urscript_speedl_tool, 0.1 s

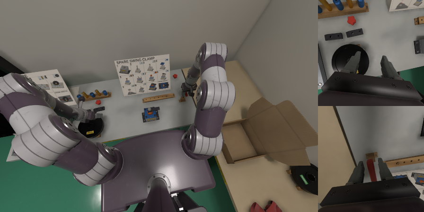R 208 768 495, 0 100 0, -98 0 -20, 42. L -419 731 311, 6 92 38, 99 -1 -15, 60. Base. Camera 904, 0 89 46, 100 0 0

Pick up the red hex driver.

speedl(in_tool([0.000, 0.003, 0.001, 0.00, 0.00, 0.00]), a=5) # right
rq_move(250) # right
speedl(in_tool([0.000, 0.000, 0.000, 0.00, 0.00, 0.00]), a=5) # left
rq_move(91) # left
set_base([0.000, 0.000, 0.00])
